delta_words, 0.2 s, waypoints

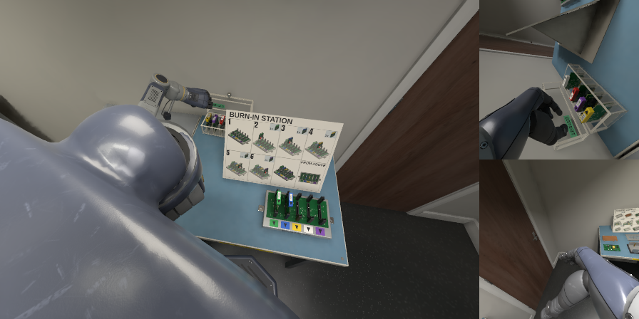R 556 135 -101, 8 67 74, 99 4 -14, 96, tips 15 -12 123, 21 106 124, 4 106 125, -13 107 122, -28 104 102. L -157 569 689, 17 76 62, -97 0 25, 9, tips 15 -30 124, 15 -64 125, 7 -43 74, -10 -40 66, -21 -39 59. Base. Head 45 56. Camera 721, 0 83 56, 100 0 0

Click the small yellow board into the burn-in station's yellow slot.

R right 0 tipaway 0 L left 1 down 28 tipaway 1i500500500m500500500r500500500l500501500 B500500500 E499500
